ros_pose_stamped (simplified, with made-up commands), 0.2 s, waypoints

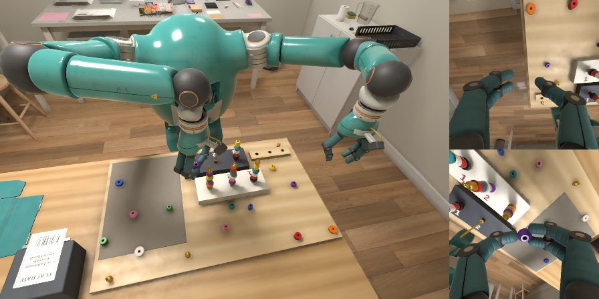R 482 -57 158, 1 0 -100, 72 -70 1, 14, tips 0 -17 129, 12 14 131, -12 13 131. L 534 331 172, 0 1 -100, -17 -99 -1, 34, tips 0 26 145, 12 -25 147, -12 -25 146. Base. Camera 840 -95 622, -65 20 -74, 24 97 5
right_pose: {position: {x: 0.4825, y: -0.0566, z: 0.1581}, orientation: {x: 0.921, y: 0.389, z: 0.005, w: 0.003}}
right_gripper: {position: 0.0137}
right_thumb: {thumb_x: 0.0000, thumb_y: -0.0171, thumb_z: 0.1293}
right_index: {index_x: 0.0115, index_y: 0.0141, index_z: 0.1306}
right_middle: {middle_x: -0.0115, middle_y: 0.0134, middle_z: 0.1309}
left_pose: {position: {x: 0.5339, y: 0.3312, z: 0.1716}, orientation: {x: -0.996, y: 0.086, z: 0.001, w: 0.006}}
left_gripper: {position: 0.0343}
left_thumb: {thumb_x: 0.0000, thumb_y: 0.0264, thumb_z: 0.1452}
left_index: {index_x: 0.0115, index_y: -0.0248, index_z: 0.1466}
left_middle: {middle_x: -0.0115, middle_y: -0.0252, middle_z: 0.1464}
base: {forward: 0.0000, left: 0.0000, turn_left: 0.000}

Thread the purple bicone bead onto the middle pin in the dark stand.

right_pose: {position: {x: 0.4436, y: -0.0277, z: 0.1647}, orientation: {x: 0.889, y: 0.459, z: 0.001, w: 0.001}}
right_gripper: {position: 0.0102}
right_thumb: {thumb_x: 0.0000, thumb_y: -0.0157, thumb_z: 0.1283}
right_index: {index_x: 0.0115, index_y: 0.0121, index_z: 0.1297}
right_middle: {middle_x: -0.0115, middle_y: 0.0116, middle_z: 0.1302}
left_pose: {position: {x: 0.5340, y: 0.3314, z: 0.1712}, orientation: {x: -0.996, y: 0.086, z: 0.001, w: 0.007}}
left_gripper: {position: 0.0346}
left_thumb: {thumb_x: 0.0000, thumb_y: 0.0266, thumb_z: 0.1452}
left_index: {index_x: 0.0115, index_y: -0.0249, index_z: 0.1465}
left_middle: {middle_x: -0.0115, middle_y: -0.0245, middle_z: 0.1463}
